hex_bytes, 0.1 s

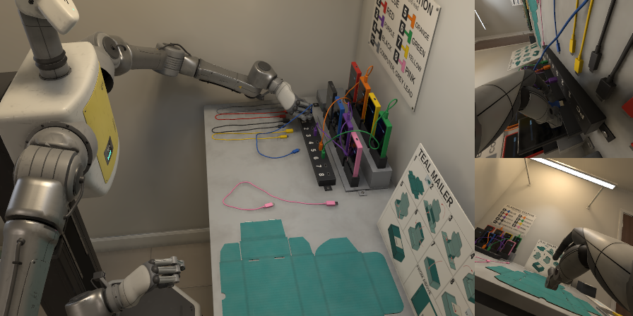R -175 927 663, 81 44 38, 47 -88 2, 9, tips 17 33 122, 18 68 124, 7 47 81, -11 44 71. L 228 961 1362, 87 49 8, -8 -1 100, 1, tips 18 -39 121, 19 -65 123, 7 -49 68, -11 -47 60. Base. Camera 1025, -3 65 76, 100 4 0

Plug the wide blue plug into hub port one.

800800800800800800E9D80080080080080080080080080080080080081D80780D7E48047A0FFF8017F47FA800800800800800800800800800800800800
